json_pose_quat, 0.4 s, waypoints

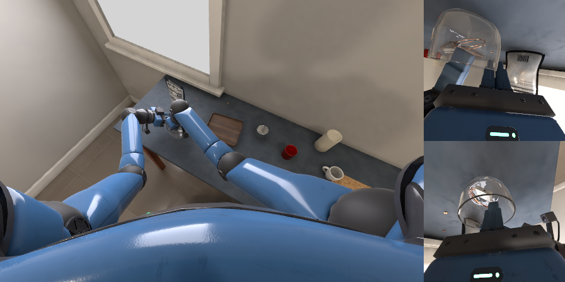R 576 169 60, 21 27 -94, -60 80 9, 0. L 635 176 68, 36 -74 -57, 89 45 -3, 9. Camera 94 -2 815, 46 -2 -89, -4 -100 0
{"right": {"position": [0.576, 0.169, 0.060], "rotation": [0.146, -0.303, 0.937, 0.097], "gripper": 0.000}, "left": {"position": [0.635, 0.176, 0.068], "rotation": [0.389, 0.457, 0.758, -0.255], "gripper": 0.009}}

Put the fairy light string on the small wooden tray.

{"right": {"position": [0.576, 0.165, 0.215], "rotation": [0.145, -0.303, 0.937, 0.097]}, "left": {"rotation": [0.389, 0.457, 0.758, -0.256], "gripper": 0.006}}
